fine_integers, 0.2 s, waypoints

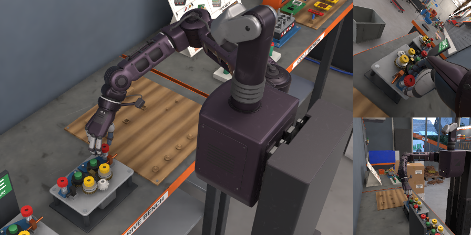R 442 32 999, 0 0 -100, -9 100 0, 34, tips 12 16 104, 20 62 105, 5 63 105, -9 34 55, -18 32 50. Base. Camera -275 717 1990, 42 -61 -67, -81 -59 3
44205,3219,99923,-1478,31358,73,3411,1211,1586,10448,1967,6241,10534,536,6273,10489,-866,3428,5525,-1825,3222,4951,0,0,0

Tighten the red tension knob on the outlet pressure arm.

44183,3228,99940,-1474,31353,71,2477,1211,2086,10448,1967,5741,10534,536,5869,10491,-871,3434,5510,-1805,3223,4953,-19,11,5
